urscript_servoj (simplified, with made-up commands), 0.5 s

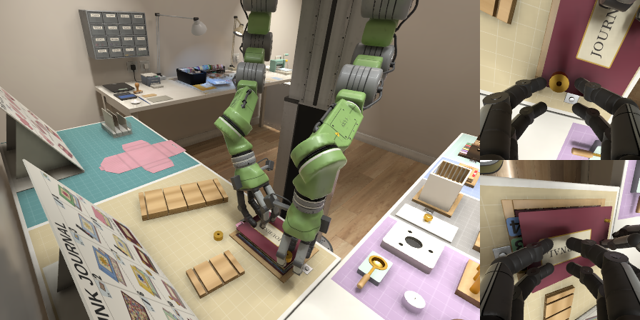R joints -29 -7 56 38 49 -82 -35, 478 137 51, 7 50 -86, 13 86 50, 15, tips 18 -16 147, 18 16 147, -18 16 147, -18 -16 146. L joints 8 -7 72 18 31 -100 30, 524 259 46, 1 0 -100, -99 -12 -1, 34, tips 19 25 147, 18 -25 147, -18 -25 147, -18 25 146. Torso joints 787. Base. Camera 932 397 518, -69 -52 -49, -62 78 5
right: servoj([-0.5060, -0.1200, 0.9717, 0.6607, 0.8507, -1.4295, -0.6051])
right: rq_move(224)
right: set_thumb([0.018, -0.016, 0.147])
right: set_index([0.018, 0.016, 0.147])
right: set_middle([-0.018, 0.016, 0.147])
right: set_ring([-0.018, -0.016, 0.146])
left: servoj([0.1371, -0.1297, 1.2644, 0.3220, 0.5388, -1.7429, 0.5174])
left: rq_move(186)
left: set_thumb([0.019, 0.025, 0.147])
left: set_index([0.018, -0.025, 0.147])
left: set_middle([-0.018, -0.025, 0.147])
left: set_ring([-0.018, 0.025, 0.146])
set_torso([0.787])
set_base([0.000, 0.000, 0.0000])

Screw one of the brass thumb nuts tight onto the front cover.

right: servoj([-0.5064, -0.1213, 0.9804, 0.6345, 0.8440, -1.4100, -0.6199])
right: rq_move(210)
right: set_thumb([0.018, -0.023, 0.149])
left: servoj([0.1072, -0.2224, 1.3635, 0.2972, 0.5284, -1.7162, 1.6932])
left: rq_move(185)
left: set_thumb([0.019, 0.026, 0.147])
set_torso([0.788])
set_base([0.000, 0.000, 0.0001])
